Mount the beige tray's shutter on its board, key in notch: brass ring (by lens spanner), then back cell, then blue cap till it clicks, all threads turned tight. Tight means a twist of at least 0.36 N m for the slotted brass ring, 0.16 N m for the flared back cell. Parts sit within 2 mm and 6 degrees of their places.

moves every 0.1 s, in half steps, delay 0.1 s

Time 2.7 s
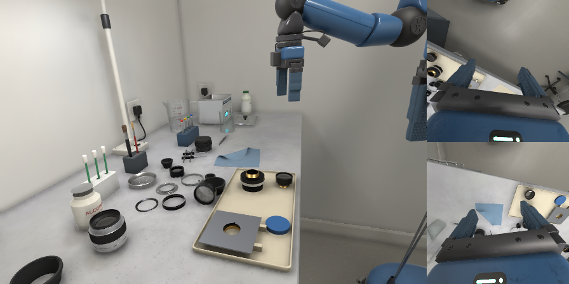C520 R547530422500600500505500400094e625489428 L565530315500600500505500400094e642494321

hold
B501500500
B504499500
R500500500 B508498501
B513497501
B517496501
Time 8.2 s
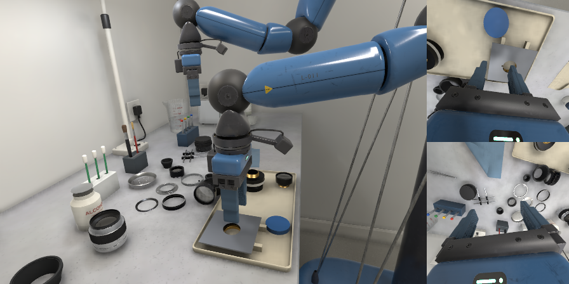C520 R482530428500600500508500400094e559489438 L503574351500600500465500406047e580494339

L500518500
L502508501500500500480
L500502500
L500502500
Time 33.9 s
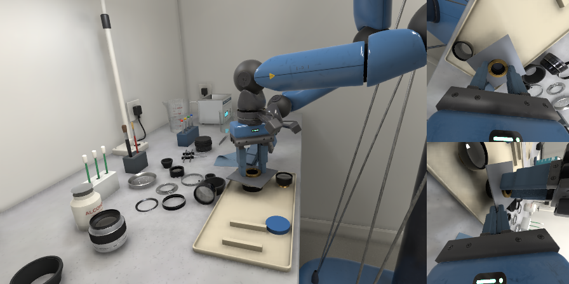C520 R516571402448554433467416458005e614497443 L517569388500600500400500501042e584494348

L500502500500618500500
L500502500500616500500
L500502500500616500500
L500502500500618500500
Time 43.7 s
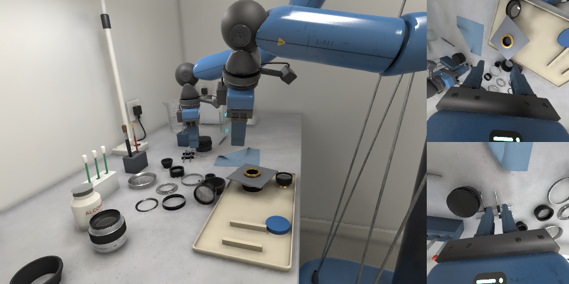C520 R476569443500600499502499400020e552485443 L509541382497590544488543411058e588496339

R502530501502500501500 L497488496507462481500
R500538500 L496484495510446471500
R500536500 L494480495512434463500
R500530500 L492478494515424458500
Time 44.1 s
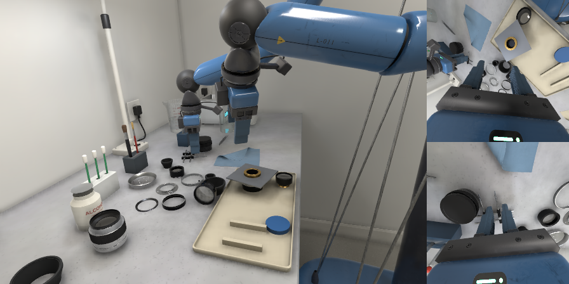C520 R476576443500600500502500400020e548483443 L508538381497587549526548416058e587496338

R500520500 L492478494517422455500
R498508499500500500480 L492478494516424452500
R500502500 L492476494515426449500
L494476495515428449500
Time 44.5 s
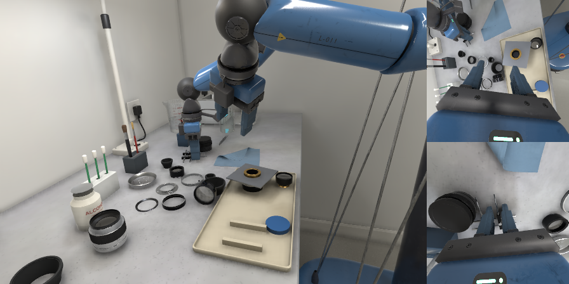C520 R476580443500600500502500400020e545481443 L506533379496582557582535454058e586496337

L494480495515434454500
L494482495512444459500
R500500500 L497488496509460469500
L498492499506476480500
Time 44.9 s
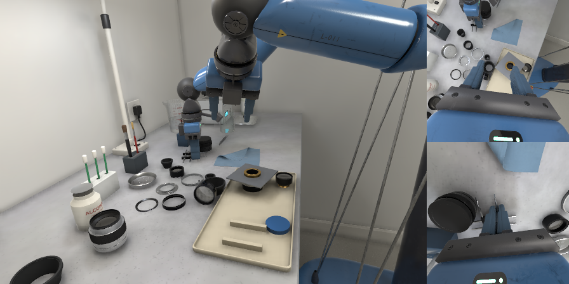C520 R476580443500600500502500400007e545481443 L504529378495577563600506500058e586496336

L498496499502488492500
hold
L500500500500500500500
hold
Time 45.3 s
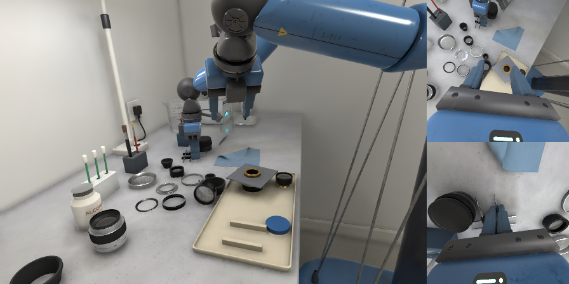C520 R476580443500600500502500400007e545481443 L504528378495577564600500508058e586496336

hold
R501496498
R500490496
R499478493
R501466489
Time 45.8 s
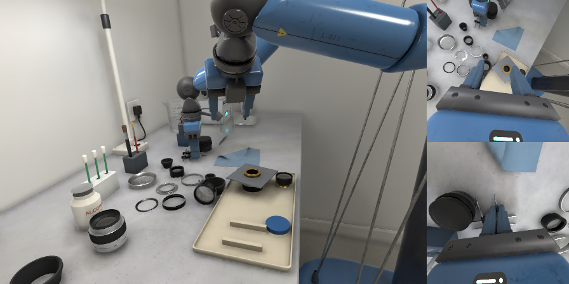C520 R476578442500600500502500400007e547482442 L504528378495577564600500508058e586496336

R506452483496492500500
R514442473488480501500
R526444457479462502500
R537452440470444505500
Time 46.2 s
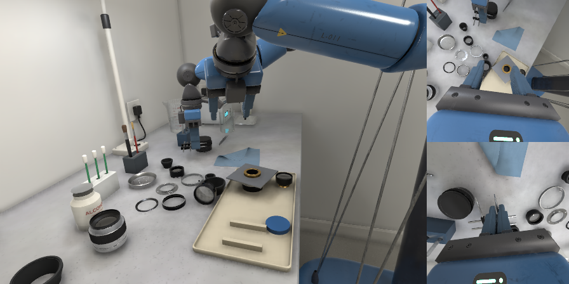C520 R479567436500600491518491402007e557488442 L504528378495577564600500508058e586496336

R547458425463430510500
R555462416456422516500
R556464412454420524500
R555464411453422530500
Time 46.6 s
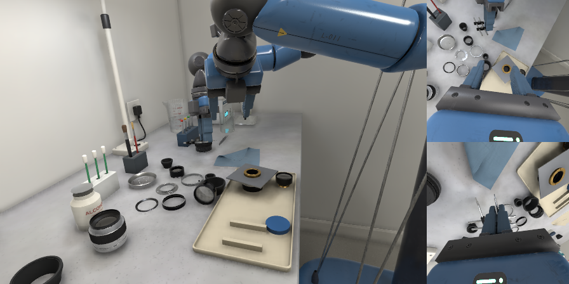C520 R491558418501592462569471433007e569493442 L504528378495577564600500508058e586496336

R556464412452426536500
R555462416451430542500
R551464423455438544500
R544468432461450541500
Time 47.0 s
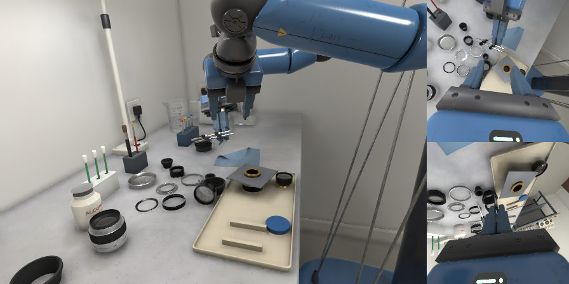C520 R503550400504575434598484488007e580496442 L504528378495577564600500508058e586496336

R532476451471464530500
R520486470481478519500
R507494486491490509500
R502498496
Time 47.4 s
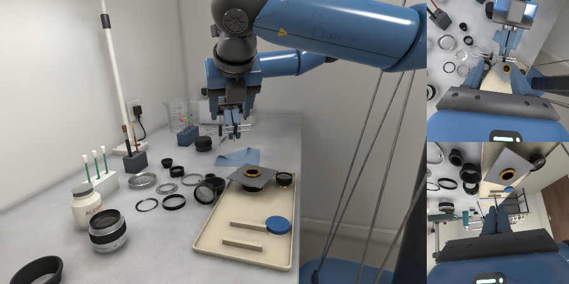C520 R508546392506565424600500508007e583497442 L504528378495577564600500508058e586496336

hold
hold
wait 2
L502506505
L500516513
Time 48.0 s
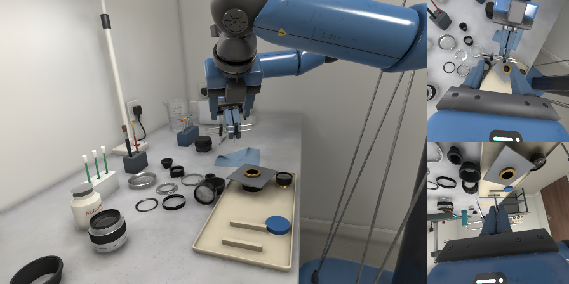C520 R508546392506565424600500508007e583497442 L504529378495577564600500508058e586496336

L498526521
L499532529
L499530529
L498526521
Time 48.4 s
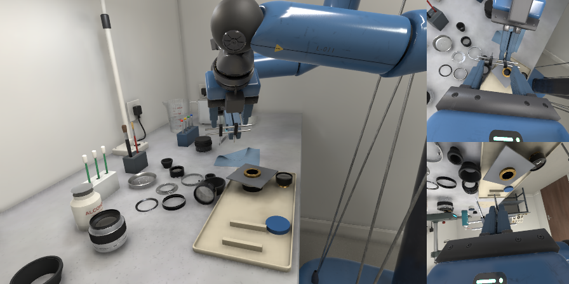C520 R507546392506565424600500508007e583497442 L504535384495577564600500508058e586495337

L498516513500500500500
L500506504500500500474
L501502503
hold
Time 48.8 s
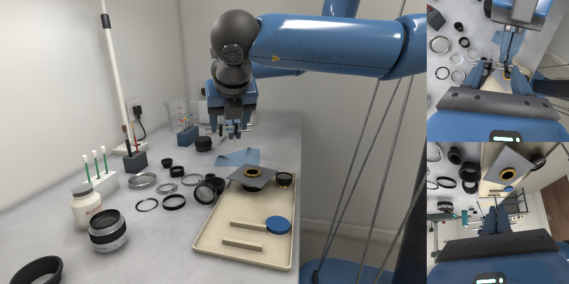C520 R507546392506565424600500508007e583497442 L503538386495577564600500508058e585495338

hold
hold
hold
hold
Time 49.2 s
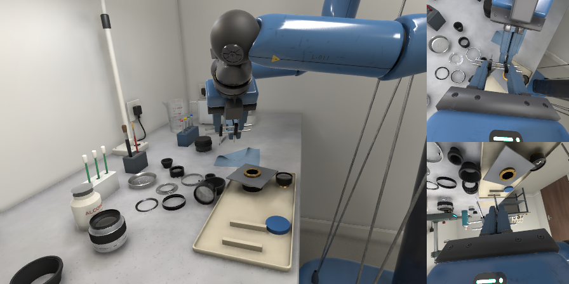C520 R507546392506565424600500508007e583497442 L503538386495577564600500508043e585495338

hold
hold
R501500498499500502512
hold
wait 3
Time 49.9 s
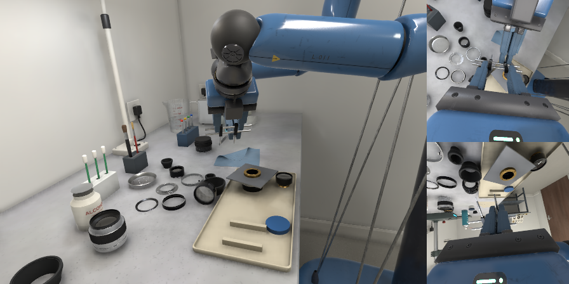C520 R507546392506564424600500508009e583497442 L503538386495577564600500508043e586495338

hold
hold
hold
R500496504 L503500499496498498500
R500492509 L508502497492494494500
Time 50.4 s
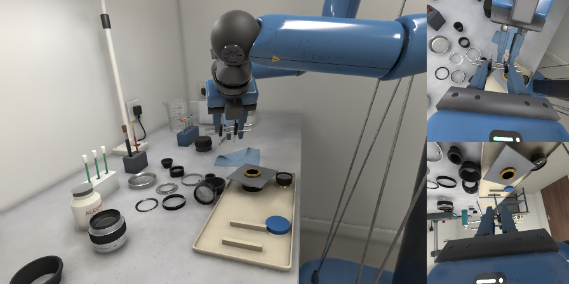C520 R508546392506564424600500508019e583497442 L503538386495577564600500508043e586495338

R503488517500506496500 L516504495481486488500
R507488522498514490500 L524506492468476484500
R515496523498528481503 L533506488455466482500
R523506521497544471500 L541508485446458479500
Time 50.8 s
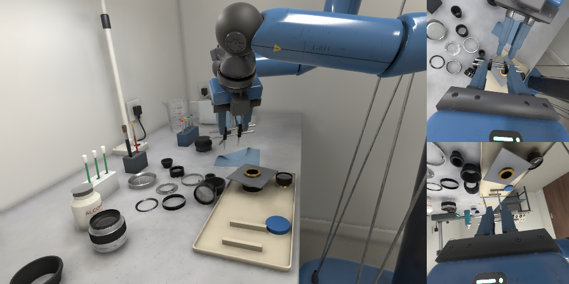C520 R508544396503564423600495500019e587497442 L507539384496588547597492523043e588496340

R532518516492558462500 L541506485447456482500
R537528512489566456500 L536502487451460486500
R538532508484570452500 L526502489463468490500
R539534507479572449500 L518502491476478494500
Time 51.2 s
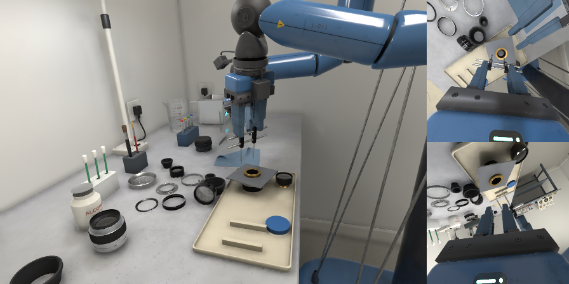C520 R515549400486560421583464458022e604498442 L516540381499600509584496554043e588496344

R541534508476570450500 L511502497486488497500
R540534509472568450500 L504504505
R540534509466568451500 L501510512
R540534509464566452500 L499516520
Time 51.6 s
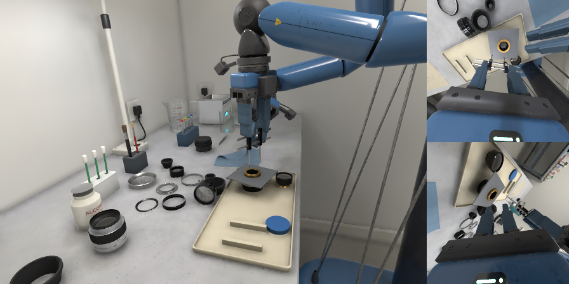C520 R524556402466554423532429437022e620495440 L518541381500600500579500561043e588495345

R535534507464560457500 L497518523
R527532500465550462500 L496518525
R514530494472538472500 L498516521
R501526485482526482500 L499512515
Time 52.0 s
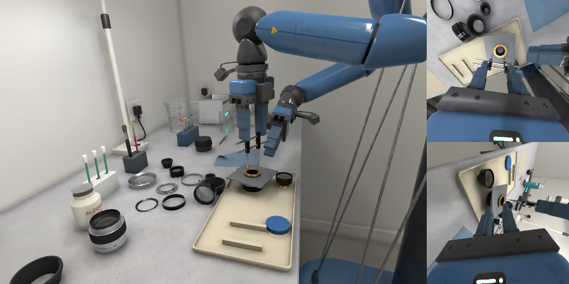C520 R531564402450547427482412456022e628493441 L517545386500600500579500561043e586495347

R496520482489514490500 L498506508
R492512485
R492506489
hold
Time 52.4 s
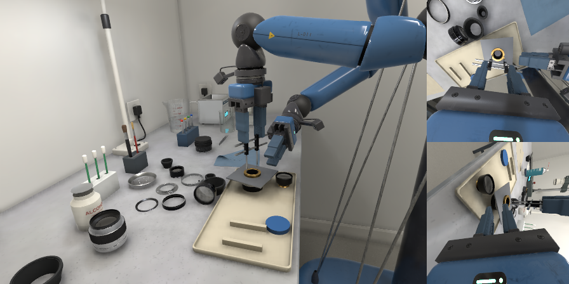C520 R530568399446545429472411464022e626494444 L517547388500600500579500561043e586495348

hold
hold
hold
R496502495 L502500501
R490508488 L500502500
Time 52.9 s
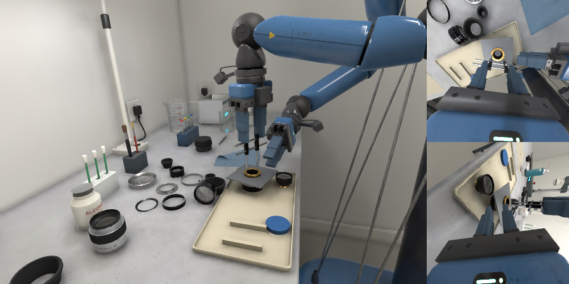C520 R530568398446545429473411464022e625494444 L517547388500600500579500561043e586495348

R487512482 L501504498
R484512478 L501504498
R487510482 L500504500
R492508489500500500478 L500502500
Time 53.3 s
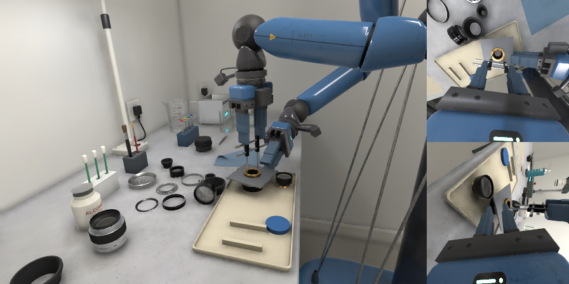C520 R526571394446545429473411464022e620495446 L517548388500600500579500561043e586495347

R496504495
R499504497
hold
R500500500
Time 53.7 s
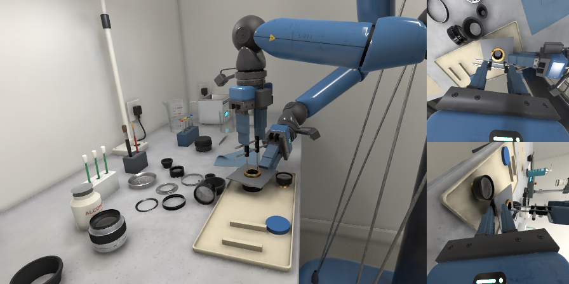C520 R526571393446545429473411464008e619495446 L517548388500600500579500561043e586495347

hold
hold
hold
hold
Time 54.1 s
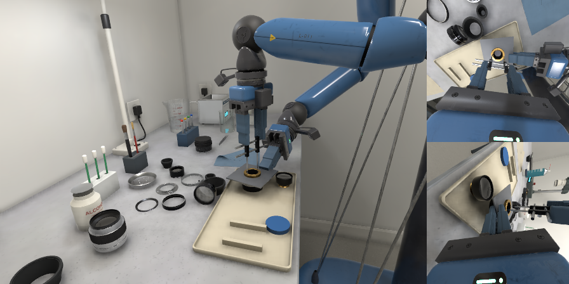C520 R526571393446544428473410465007e619496446 L517548388500600500579500561043e586495347

L498500499
hold
L500502500
L500502500
L500504500
L500506500
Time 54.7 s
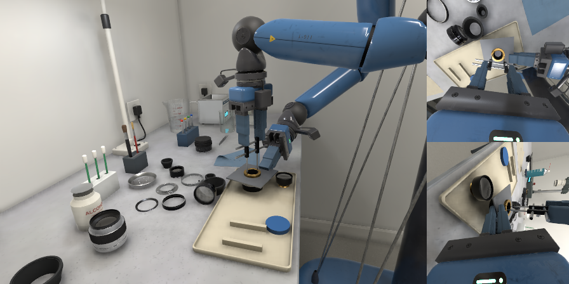C520 R526571393446544428473410465007e619496446 L517549388500600500579500561043e586495347

L500504500
hold
hold
L500506500
L500508500500508500500
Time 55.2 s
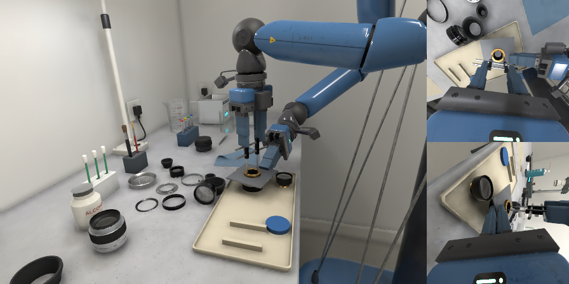C520 R526571393446544428474410465007e619496446 L517549388500600500579500561043e586495347

L500508500500546500500
L498510499500586500500
L498508499500604500500
L498508499500608500500
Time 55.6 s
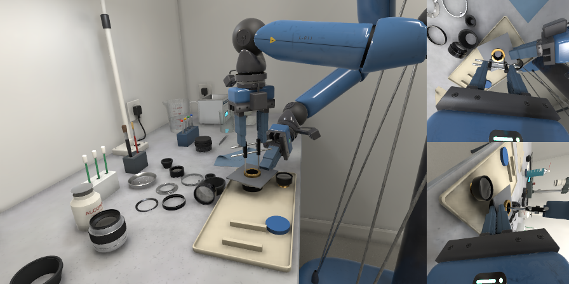C520 R526571393446544428474410465007e619496446 L517549388500600500599500511043e586495347

L500508500500610500500
L500508500500610500500
L500508500500610500500
L500508500498608499500
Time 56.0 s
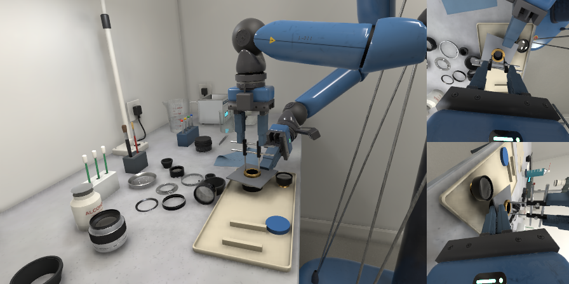C520 R526571393446544428474410465007e619496446 L517549388500600500575500434043e586495347

L500508500498608499500
L500508500500608500500
L500508500500610500500
L500508500498610499500
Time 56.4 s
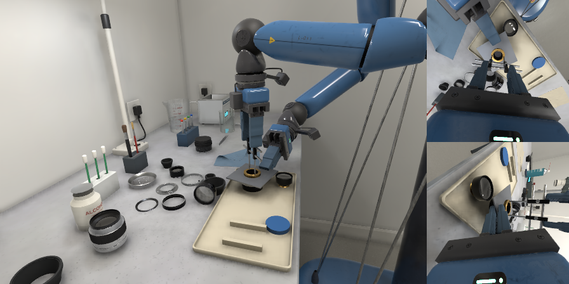C520 R526571393446544428474410465007e619496446 L517549388500600500503500400043e586495348

L500508500498610499500
L501508498500604500500
L501510498500578500500
L500510500498550499500
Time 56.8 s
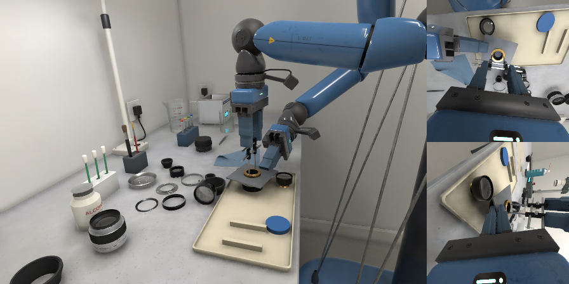C520 R526571393446544428473410465007e619496446 L517549388500600500436500423043e586495348

L500510500498538499500
L501510498500536500500
L501512498500538500500
L501512498500538500500
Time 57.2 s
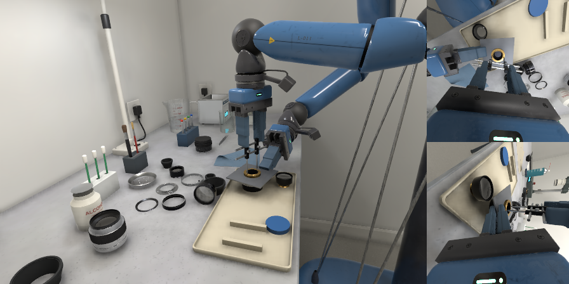C520 R526571393446544429473410465007e619496446 L517549388500600500418500443043e586495348

L501512498498528499500
L501512498498520499500
R499504502 L501512498498518499500
L501512498500516500500
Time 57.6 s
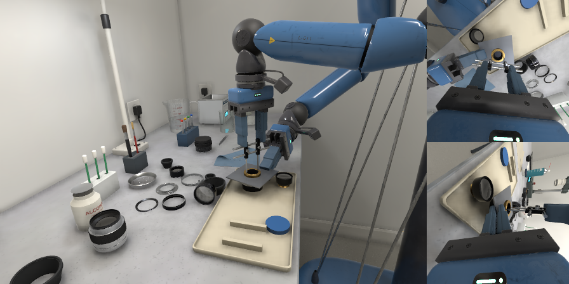C520 R526571393446544428473410465007e619496446 L517549388500600500411500455043e586495348

L501512498500516500500
L501512498498516499500
L499512497498516499500
L498512499498516499500
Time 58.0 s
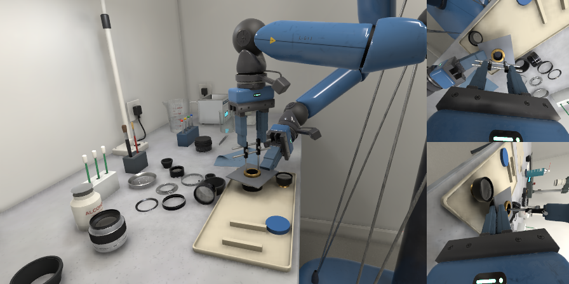C520 R526571393446544428473410465007e619496446 L517549388500600500407500463043e586495348

L498512499498516499500
L501514498498516499500
L501514498500516500500
L501514498500516500500
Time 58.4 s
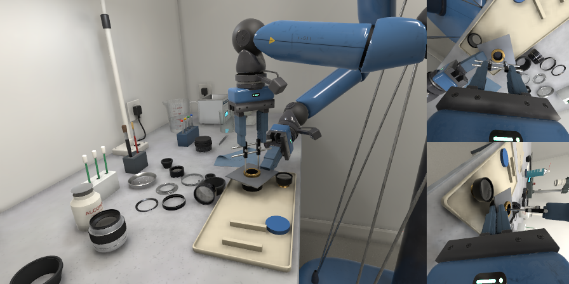C520 R527571393446544428473410465007e619495446 L517549388500600500404500471043e586495348

L499514497498512499500
hold
hold
R494502504504498500515
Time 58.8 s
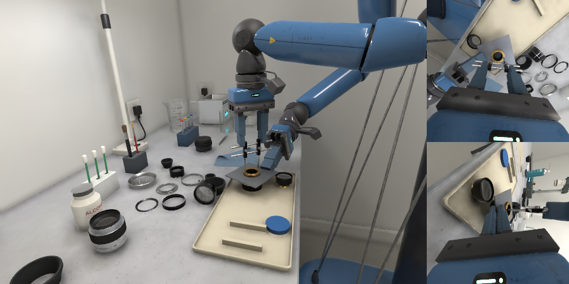C520 R527571393446544428473410465007e619495446 L517549388500600500403500474043e586495348

R495500504
L501510498
L501508498498500499500
L500500500500494500500
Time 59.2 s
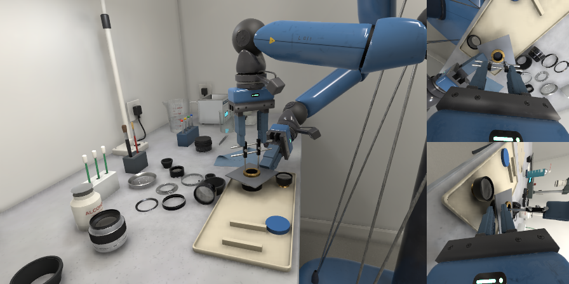C520 R526571394447545428473411464022e619496446 L517549388500600500403500475043e586495348

L498492499500486500500
R503498504 L496484498504474500500
R507496508 L494480499510458498500
R509488514504496505500 L492484498515440497500
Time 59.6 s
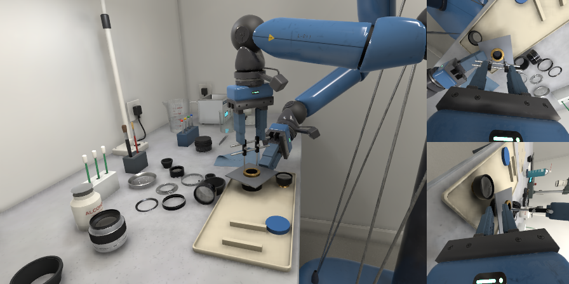C520 R526571395447546429473411463022e620495446 L516547388500600504411502455043e586495347

R508480520509488509530 L489488499518424496500
R496472521518474518500 L487490500520416492500
R483466516528460528500 L487490500522414489500
R470462510536448539500 L485492499522414484500
